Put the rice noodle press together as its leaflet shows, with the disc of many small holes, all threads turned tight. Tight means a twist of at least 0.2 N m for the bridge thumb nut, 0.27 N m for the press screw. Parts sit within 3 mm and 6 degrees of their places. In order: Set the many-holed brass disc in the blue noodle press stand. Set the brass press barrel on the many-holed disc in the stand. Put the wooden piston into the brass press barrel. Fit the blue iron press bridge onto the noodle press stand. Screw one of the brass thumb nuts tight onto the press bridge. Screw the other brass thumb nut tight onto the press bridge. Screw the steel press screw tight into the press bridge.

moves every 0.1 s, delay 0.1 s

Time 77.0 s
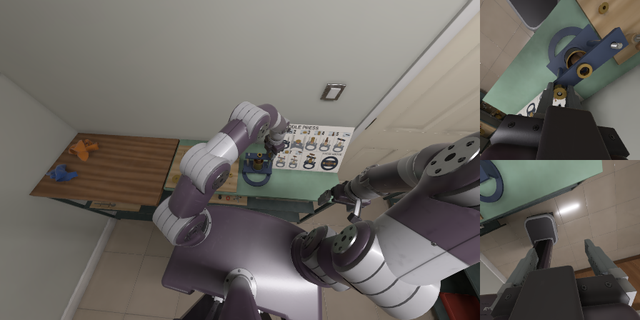C559 R590659293500600500597500478094e566541266 L542683367500600501455500589026e507582325

L498499499500555500500
L498499499500556500500
L498499499500555500500
L498499499500555500500
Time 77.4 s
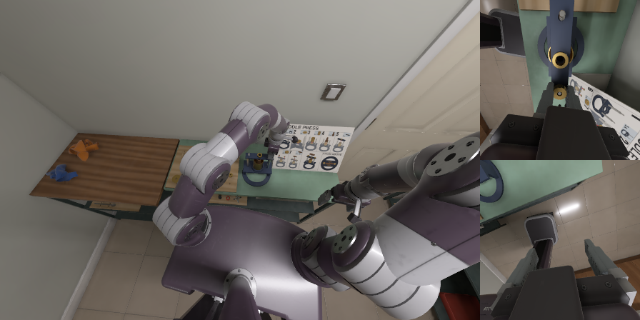C559 R590659293500600500597500478094e566541265 L542683367500600501533499594026e507582325

L498499499500555500500
L498499499500555500500
L498499499500555500500
L498499499500555500500
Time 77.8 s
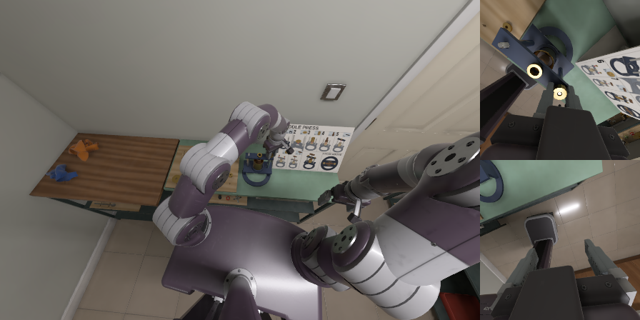C559 R590659293500600500597500478094e566541265 L542683367500600501592500540026e507582325

L498499499500555500500
L498499499500554500500
L498499499500554500500
L498499499500555500500
